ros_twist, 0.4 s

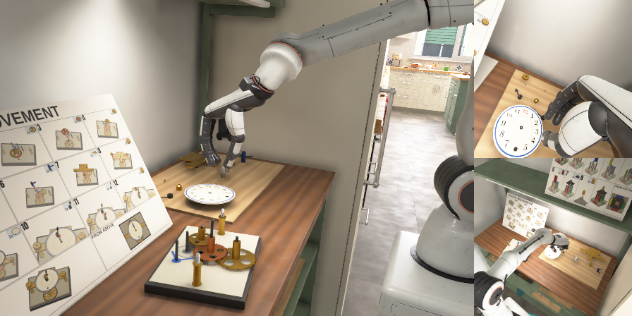R 611 103 105, 1 1 -100, 98 -19 1, 21, tips 21 45 176, 33 87 178, 9 87 178, -14 57 94, -30 55 84. Camera 185 930 390, 40 -87 -29, -90 -44 7

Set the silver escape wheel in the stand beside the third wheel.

twist: {linear: {x: 0.097, y: -0.236, z: -0.027}, angular: {x: 0.01, y: 0.01, z: -0.27}}
gripper: {position: 0.021}
thumb: {thumb_x: 0.000, thumb_y: 0.000, thumb_z: 0.000}
index: {index_x: 0.000, index_y: 0.000, index_z: 0.000}
middle: {middle_x: 0.000, middle_y: 0.000, middle_z: 0.000}
ring: {ring_x: 0.000, ring_y: 0.000, ring_z: 0.000}
little: {little_x: 0.000, little_y: 0.000, little_z: 0.000}
